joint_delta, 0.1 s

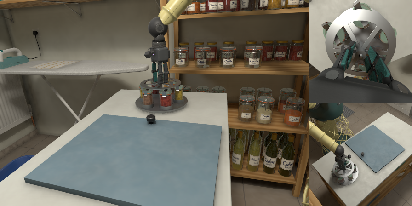R joints 146 46 -1 105 -55 -46 -18, 658 -539 126, 0 0 -100, 52 -85 0, 38. Torso joints 628. Base. Camera 614 481 410, 7 -93 -37, -100 -6 -6

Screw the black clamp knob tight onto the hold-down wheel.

R515498502504505486486500 B500500500
